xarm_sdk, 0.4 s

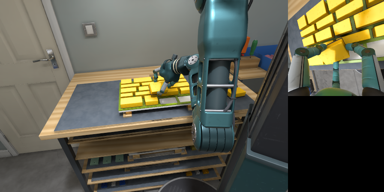R 299 -167 1008, 48 -21 -85, -84 17 -52, 60, tips 0 -38 152, 33 19 153, -34 20 153. Base. Camera 12 450 1404, 44 -70 -55, -86 -50 -5
arm.set_servo_cartesian([298.6, -167.2, 1008.0, -148.7, -5.5, -104.6])
arm.set_gripper_position(345)
arm.move_thumb(0.0, -37.7, 152.4)
arm.move_index(32.9, 19.0, 152.8)
arm.move_middle(-33.9, 19.6, 152.8)
base.move(0.0, 0.0, 0.0)

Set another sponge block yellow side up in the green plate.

arm.set_servo_cartesian([250.2, -174.3, 982.4, -159.1, 0.6, -112.2])
arm.set_gripper_position(260)
arm.move_thumb(0.0, -32.0, 151.8)
arm.move_index(25.4, 15.3, 150.8)
arm.move_middle(-26.2, 14.8, 150.7)
